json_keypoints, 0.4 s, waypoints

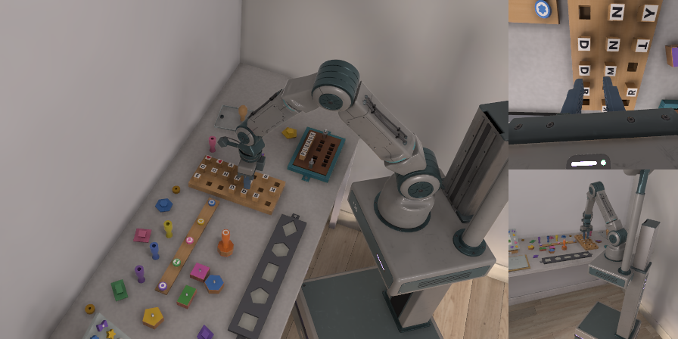R 458 -243 83, -1 0 -100, -48 -87 1, 28. Base. Camera 772 821 1413, -19 -63 -75, -97 24 5
{"arm": {"points": [459.1, -242.9, 203.5, 469.7, -222.4, 83.3, 446.6, -264.0, 83.6]}, "base": [0.0, 0.0, 0.000]}

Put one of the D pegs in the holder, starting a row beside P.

{"arm": {"points": [471.4, -234.0, 186.8, 484.0, -214.8, 66.6, 456.7, -253.8, 66.9]}, "base": [0.1, 0.0, 0.000]}
